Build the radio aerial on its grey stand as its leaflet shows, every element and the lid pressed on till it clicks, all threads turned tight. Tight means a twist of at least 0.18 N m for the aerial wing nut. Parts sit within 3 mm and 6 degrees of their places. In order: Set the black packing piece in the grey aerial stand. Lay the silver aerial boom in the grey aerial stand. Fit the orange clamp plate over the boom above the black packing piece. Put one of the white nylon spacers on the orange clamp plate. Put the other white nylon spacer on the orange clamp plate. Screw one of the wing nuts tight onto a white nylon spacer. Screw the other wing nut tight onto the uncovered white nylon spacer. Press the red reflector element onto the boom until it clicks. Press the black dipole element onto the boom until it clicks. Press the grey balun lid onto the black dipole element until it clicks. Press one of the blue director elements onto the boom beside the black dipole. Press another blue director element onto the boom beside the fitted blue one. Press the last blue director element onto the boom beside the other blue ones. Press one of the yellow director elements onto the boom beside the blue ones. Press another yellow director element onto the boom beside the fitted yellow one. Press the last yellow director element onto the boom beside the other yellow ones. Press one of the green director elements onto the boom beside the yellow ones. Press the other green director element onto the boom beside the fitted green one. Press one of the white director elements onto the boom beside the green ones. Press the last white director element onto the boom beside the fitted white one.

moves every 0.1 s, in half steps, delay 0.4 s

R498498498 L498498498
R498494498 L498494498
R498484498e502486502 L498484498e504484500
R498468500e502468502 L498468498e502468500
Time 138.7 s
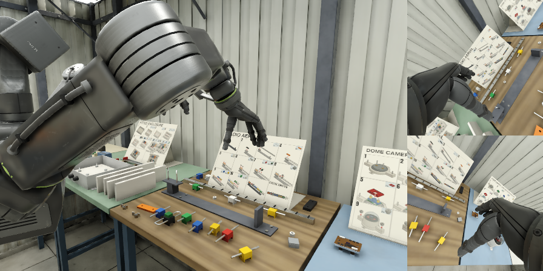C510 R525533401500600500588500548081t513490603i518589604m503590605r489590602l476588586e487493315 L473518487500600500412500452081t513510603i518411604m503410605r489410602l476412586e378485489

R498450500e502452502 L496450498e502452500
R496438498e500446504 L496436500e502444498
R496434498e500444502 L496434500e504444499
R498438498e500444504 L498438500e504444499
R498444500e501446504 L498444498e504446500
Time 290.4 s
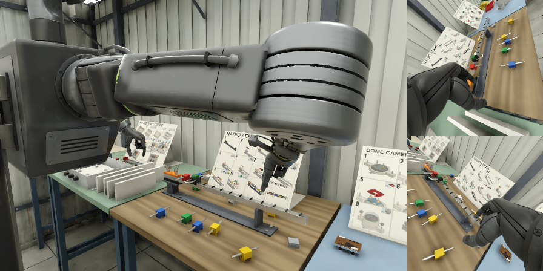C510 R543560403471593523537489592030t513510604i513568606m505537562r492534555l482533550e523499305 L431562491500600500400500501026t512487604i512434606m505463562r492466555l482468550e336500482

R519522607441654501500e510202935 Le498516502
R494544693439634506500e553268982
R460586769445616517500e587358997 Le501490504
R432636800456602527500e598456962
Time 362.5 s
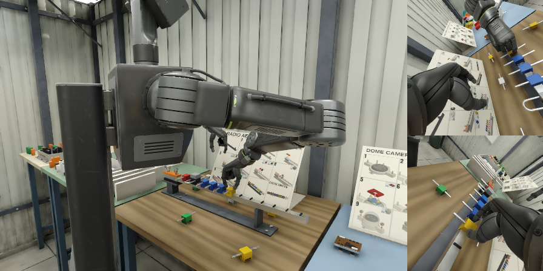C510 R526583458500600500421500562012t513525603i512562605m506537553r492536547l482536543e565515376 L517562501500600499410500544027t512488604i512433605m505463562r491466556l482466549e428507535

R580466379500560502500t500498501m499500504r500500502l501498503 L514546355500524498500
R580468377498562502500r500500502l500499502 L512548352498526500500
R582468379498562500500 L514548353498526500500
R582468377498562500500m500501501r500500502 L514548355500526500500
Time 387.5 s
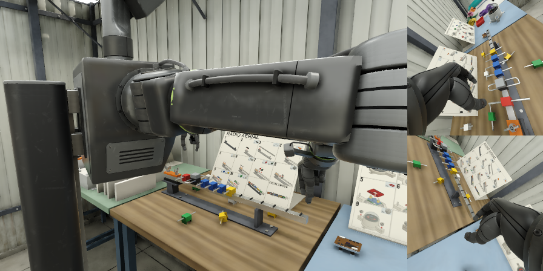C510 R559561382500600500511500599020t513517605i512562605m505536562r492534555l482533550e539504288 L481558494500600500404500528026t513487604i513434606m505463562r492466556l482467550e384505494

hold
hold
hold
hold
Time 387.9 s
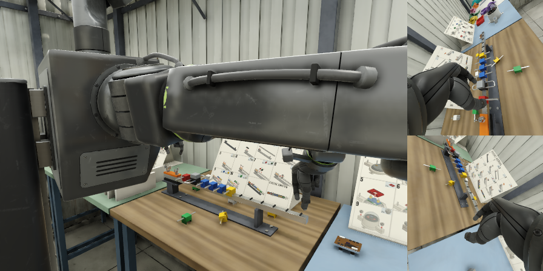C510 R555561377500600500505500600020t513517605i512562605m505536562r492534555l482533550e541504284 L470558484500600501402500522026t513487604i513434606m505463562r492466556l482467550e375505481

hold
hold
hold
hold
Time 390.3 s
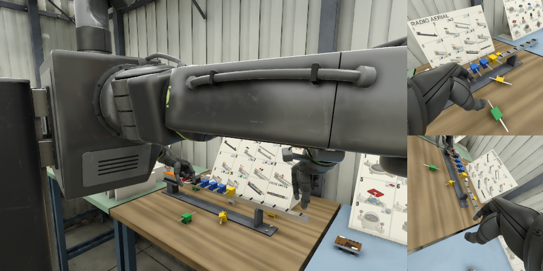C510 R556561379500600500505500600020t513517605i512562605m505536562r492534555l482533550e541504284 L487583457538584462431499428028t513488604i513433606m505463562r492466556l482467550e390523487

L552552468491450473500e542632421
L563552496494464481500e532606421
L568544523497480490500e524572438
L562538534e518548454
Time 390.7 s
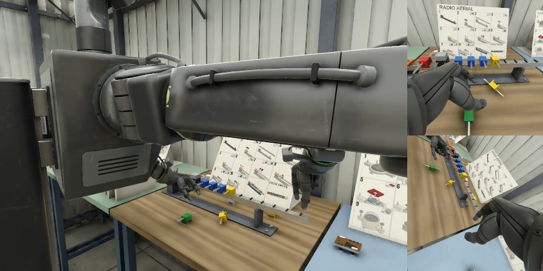C510 R556561379500600500505500600020t513517605i512562605m505536562r492534555l482533550e541504284 L494592446566570473462499407028t513488604i513433606m505463562r492466556l482467550e401545481

L550528536e517528474
L537518529
L522508519502500500500
hold
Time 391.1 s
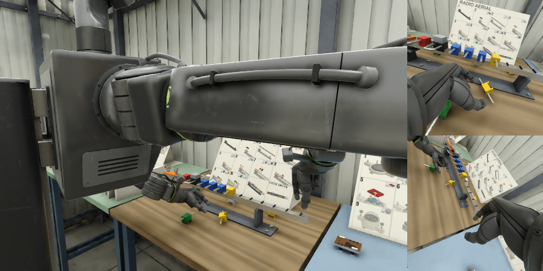C510 R556561378500600500505500600020t513517605i512562605m505536562r492534555l482533550e541504284 L505600445577561484482498402028t513488604i513433606m505463562r492466556l482467550e406560469

L501500504
hold
hold
hold
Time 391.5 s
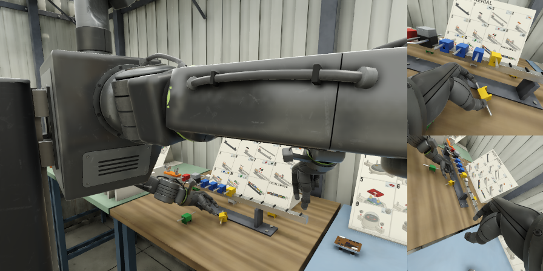C510 R556561379500600500505500600020t513517605i512562605m505536562r492534555l482533550e541504284 L511603450578561485482499402028t513488604i513433606m505463562r492466556l482467550e408562467

hold
hold
hold
L498500502
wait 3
L504506499502498496500
L511514495503496494500
L517518494503496494500
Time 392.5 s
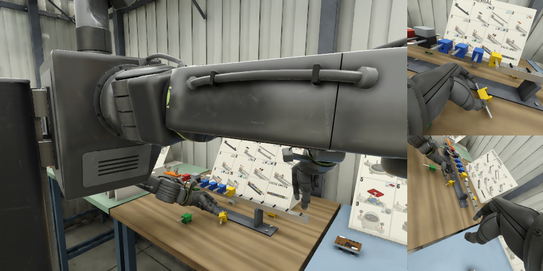C510 R556561378500600500505500600020t513517605i512562605m505536562r492534555l482533550e541504284 L511603450578561485482499402028t513488604i513433606m505463562r492466556l482467550e408562467

L519518494
L519516496502498498500
L516514498
L510508497
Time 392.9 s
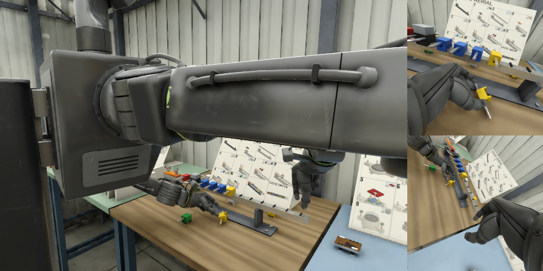C510 R556561378500600500505500600020t513517605i512562605m505536562r492534555l482533550e541504284 L513605450579560487484501401028t513488604i513433606m505463562r492466556l482467550e409564465

hold
hold
hold
L500500500t500497500i500503500
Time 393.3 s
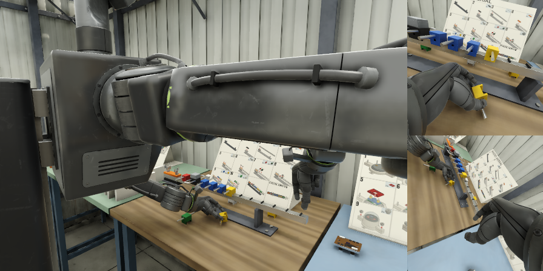C510 R556561378500600500505500600020t513517605i512562605m505536562r492534555l482533550e541504284 L517608450580559489485502401028t513488604i513433606m505463562r492466556l482467550e412566463

L500502500t500495500i500505500
Li500505500
Lt500496500i500506500
Lt500496500i500506500
Li500506500
Lt500496500i500506500
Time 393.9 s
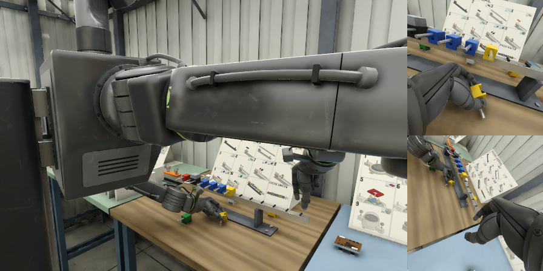C510 R556561378500600500505500600020t513517605i512562605m505536562r492534555l482533550e541504284 L517608449580559489485502401023t513485604i513436606m505463562r492466556l482467550e413566463

Lt500501500i500506500
Lt500495499i501507498r500500499
Lt501487497i502513496m500500497r500500498l500500498
Lt502480495i503516494r500500497l501500498
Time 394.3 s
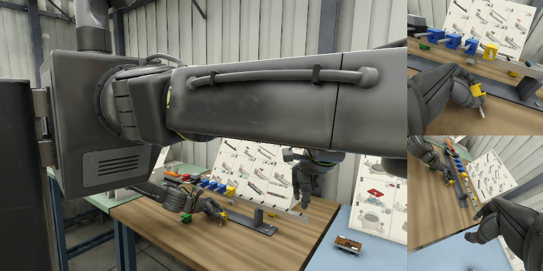C510 R556561378500600500505500600020t513517605i512562605m505536562r492534555l482533550e541504284 L517608449580559489485502401017t513482604i513442606m505463562r492466556l482467550e413566463

L498496498
L491486489t501480495i502517494m500500497r500500498l501500498
L485474474t502481495r500500498
L475466459500502502500m500500497r500500498l500500498e478510481
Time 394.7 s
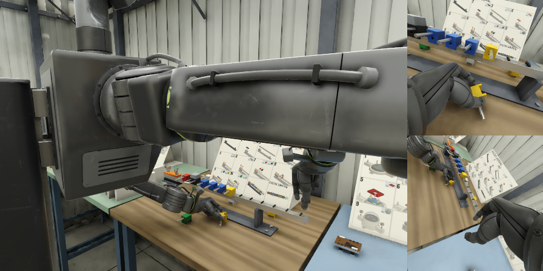C510 R556561378500600500505500600020t513517605i512562605m505536562r492534555l482533550e541504284 L517608449580559489485502401015t513482604i513445605m505463561r492466554l482467549e413566463

L470462448500506504500e471514472
L474470452504518515500m500500497r499500498l500500498e474506485
L482478466507532527500e490488515
L492488481511546538500
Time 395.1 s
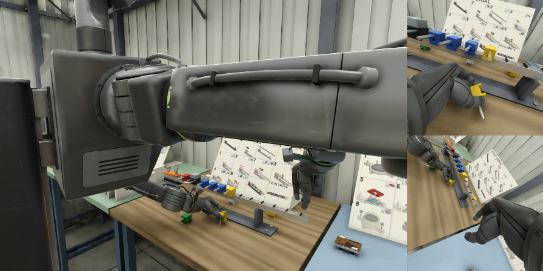C510 R556561378500600500505500600020t513517605i512562605m505536562r492534555l482533550e541504284 L516606447580560489485502401014t512481604i513445605m506463557r492466552l483467547e411567462

L497494490515552542500m500499498r500499498l500499499
L499496494519556543500
L499498492523556543500
L499496492527556542500
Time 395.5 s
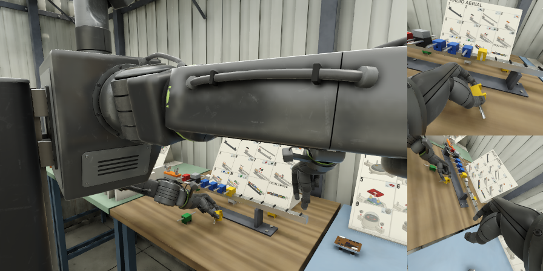C510 R556561378500600500505500600020t513517605i512562605m505536562r492534555l482533550e541504284 L512601439571568481473502404014t513481604i513445605m506463554r492467550l482467545e409566462

L499498490532556538500r500499499l500499499e555460541
L499498490534556536500e562456540
L499500490536554533500e564458534
L500498488539554529500
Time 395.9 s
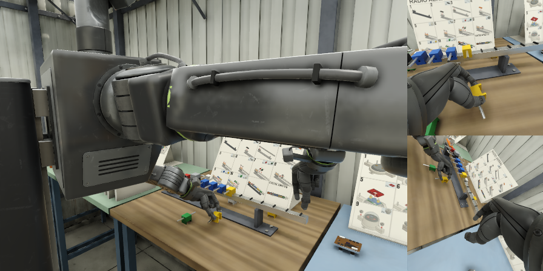C510 R556561379500600500505500600020t513517605i512562605m505536562r492534555l482533550e541504284 L511602437543586472443502418015t513481604i513445605m506462553r492466548l482466544e415559471

L500500486541556527500
L498500486543556524500
L496500485546556520500
L496502485547554514500
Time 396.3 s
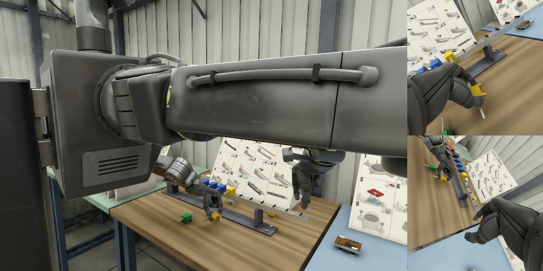C510 R556561378500600500505500600020t513517605i512562605m505536562r492534555l482533550e541504284 L510602436515597482419502441015t513481604i513445605m506462553r492465547l482465543e425552477

L494502485547554510500e542482503
L494502485548554506500
L492502485548554504500
L492504485548554500500e517496496
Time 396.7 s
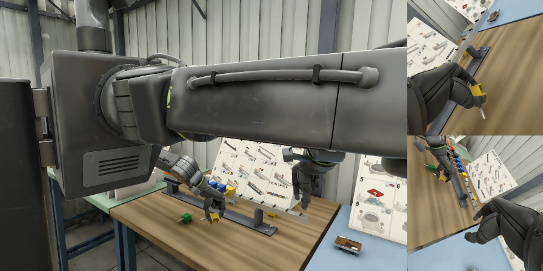C510 R556561378500600500505500600020t513517605i512562605m505536562r492534555l482533550e541504284 L510602434500600506404501472015t513481604i513445605m506462553r492465547l482465543e434549478

L490504487547554496500
L488506486547556492500
L488506486546556486500
L487506488544554483500
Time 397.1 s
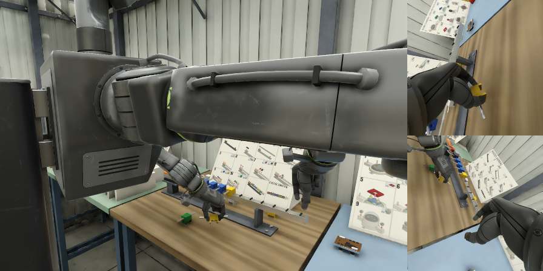C510 R556561378500600500505500600020t513517605i512562605m505536562r492534555l482533550e541504284 L509603432503594534400501505015t513481604i513445605m506462553r492465547l482465543e439547478

L487506490541550481500e493492509
L487506492535546480500e493492509
L489506493529538481500
L493512495520528486500
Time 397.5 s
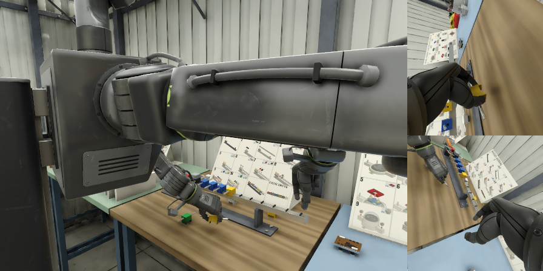C510 R556561378500600500505500600020t513517605i512562605m505536562r492534555l482533550e541504284 L508603431523580555407501538015t513481604i513445605m506462553r492465547l482465543e439547478

L494516497511518491500
L496514500
L496506500502504498500t501480495r500499499
hold
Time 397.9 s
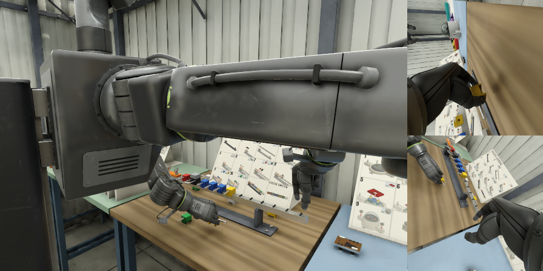C510 R556561378500600500505500600020t513517605i512562605m505536562r492534555l482533550e541504284 L507604429547564561421500561015t513481604i513445605m506462553r492465547l482465543e438546479

hold
Lt501481495
hold
hold
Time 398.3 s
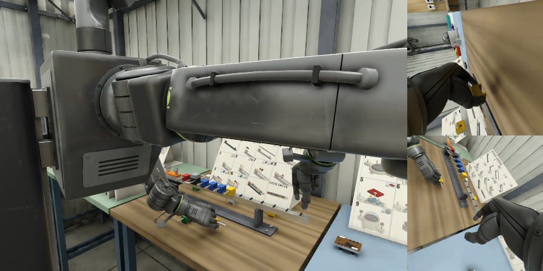C510 R556561378500600500505500600020t513517605i512562605m505536562r492534555l482533550e541504284 L507606429552560560424500565015t513481604i512445605m506462553r492464547l482465543e437546479

L498508502
L498516502
L498522502
L498522500
L498518500
L498512500
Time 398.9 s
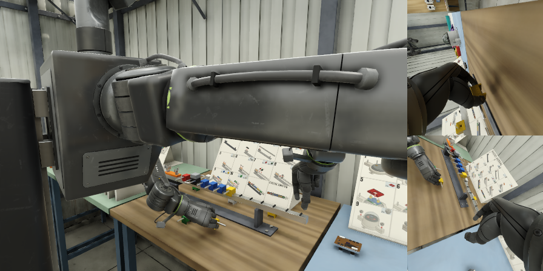C510 R556561378500600500505500600020t513517605i512562605m505536562r492534555l482533550e541504284 L507607429552560561424500565015t513481604i512445605m506462553r492464547l482465543e437547479

L498506500
L498502500500500498500
hold
hold
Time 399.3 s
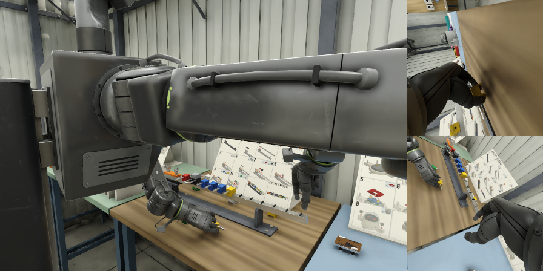C510 R556561378500600500505500600020t513517605i512562605m505536562r492534555l482533550e541504284 L507610429552560561424500565015t513481604i512445605m506462553r492464547l482465543e437549478

hold
Lt500486496i502513496
Lt500495499i501504499
Lt500501500i500499500
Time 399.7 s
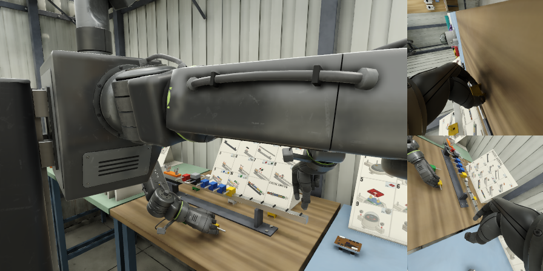C510 R556561378500600500505500600020t513517605i512562605m505536562r492534555l482533550e541504284 L507611429553560561424500565015t513481604i512445605m506462553r492464547l482465543e436549478

Lt500501500i500499500
Lt500502500i500499500
Lt500502500i500498500
Lt500505500i500493500m500500501r500501501l500500501
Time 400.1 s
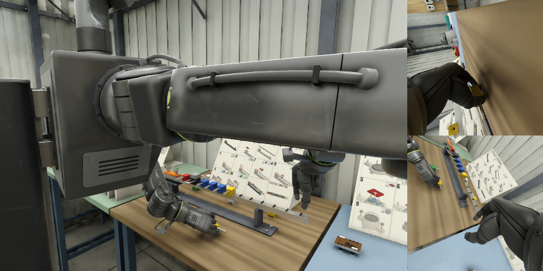C510 R556561378500600500505500600020t513517605i512562605m505536562r492534555l482533550e541504284 L507611429553560561424500565016t512482604i513444605m506462553r492464547l482465543e436549478

Lt500507500i500491500m500501505l500501503
Lt500504500m500502506r500500504
Li500496500m500501506r500501503l501501505
Lm500500505r500501506
Ll501501503
